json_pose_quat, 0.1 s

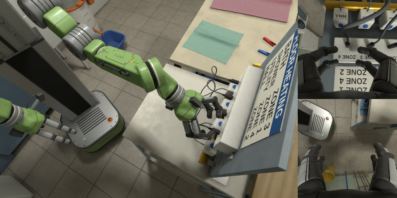R 421 -9 207, 6 17 -98, 90 41 13, 126, tips 18 -74 147, 18 74 147, -18 74 147, -18 -74 147. L 777 400 246, 75 31 -59, -38 92 0, 43, tips 19 30 131, 18 -29 131, -18 -29 131, -18 29 131. Camera 806 189 748, -41 22 -89, 63 77 -10
{"right": {"position": [0.421, -0.009, 0.207], "rotation": [0.020, -0.535, -0.840, -0.088], "gripper": 0.126, "thumb": [0.018, -0.074, 0.147], "index": [0.018, 0.074, 0.147], "middle": [-0.018, 0.074, 0.147], "ring": [-0.018, -0.074, 0.147]}, "left": {"position": [0.777, 0.400, 0.246], "rotation": [0.443, -0.175, 0.875, 0.086], "gripper": 0.043, "thumb": [0.019, 0.030, 0.131], "index": [0.018, -0.029, 0.131], "middle": [-0.018, -0.029, 0.131], "ring": [-0.018, 0.029, 0.131]}}

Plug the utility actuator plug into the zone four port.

{"right": {"position": [0.420, -0.009, 0.207]}, "left": {"position": [0.748, 0.395, 0.265], "rotation": [0.435, -0.175, 0.879, 0.085], "gripper": 0.050, "thumb": [0.019, 0.033, 0.132], "index": [0.018, -0.033, 0.132], "middle": [-0.018, -0.033, 0.132], "ring": [-0.018, 0.033, 0.132]}}
